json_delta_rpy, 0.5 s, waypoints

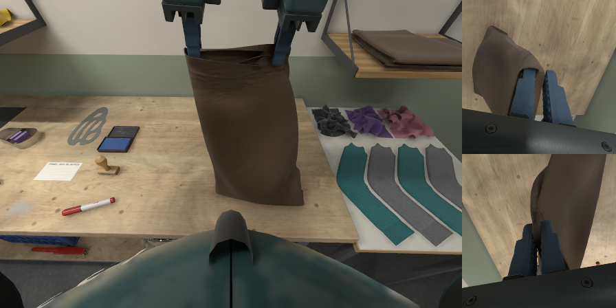R 463 -84 1047, 25 4 -97, -97 0 -26, 7. L 461 63 1057, 25 7 -97, 97 -2 25, 10. Base. Head 0 49. Camera 107 0 1184, 66 0 -75, 0 -100 0

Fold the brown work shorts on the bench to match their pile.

{"right": {"position": {"x": 7.8, "y": -4.8, "z": 54.7}, "rotation": {"roll": 5.2, "pitch": -2.8, "yaw": -0.9}, "grip": 0.05}, "left": {"position": {"x": 7.4, "y": -7.9, "z": 68.6}, "rotation": {"roll": 5.2, "pitch": -2.7, "yaw": -0.7}, "grip": 0.05}, "base": {"forward": 0.2, "left": 0.0, "turn_left": 0.0}, "head": {"pan": 0.1, "tilt": 0.0}}
